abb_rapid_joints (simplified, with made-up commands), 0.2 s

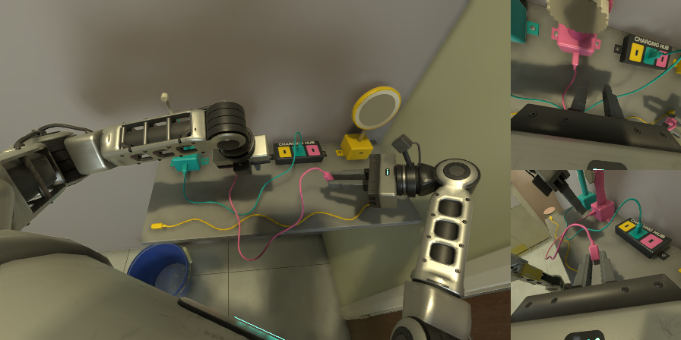R joints 20 -4 6 87 59 -102 102, 451 -45 94, 1 89 -45, 100 0 1, 15. L joints 43 44 -61 122 39 -90 87, 422 157 91, 38 -2 -92, 36 -92 17, 27. Torso joints 487. Base. Camera 110 26 513, 57 21 -79, 35 -94 0
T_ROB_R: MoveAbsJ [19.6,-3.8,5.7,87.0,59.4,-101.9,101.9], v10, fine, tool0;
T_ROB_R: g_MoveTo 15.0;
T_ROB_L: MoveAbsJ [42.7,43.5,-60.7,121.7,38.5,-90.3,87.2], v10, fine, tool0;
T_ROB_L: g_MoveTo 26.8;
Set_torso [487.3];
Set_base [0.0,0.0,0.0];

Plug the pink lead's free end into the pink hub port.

T_ROB_R: MoveAbsJ [19.6,-3.8,5.7,87.0,59.4,-101.8,101.8], v10, fine, tool0;
T_ROB_R: g_MoveTo 0.0;
T_ROB_L: MoveAbsJ [40.9,42.7,-60.7,123.9,37.2,-82.3,88.0], v300, fine, tool0;
Set_torso [488.1];
Set_base [0.1,0.0,0.0];
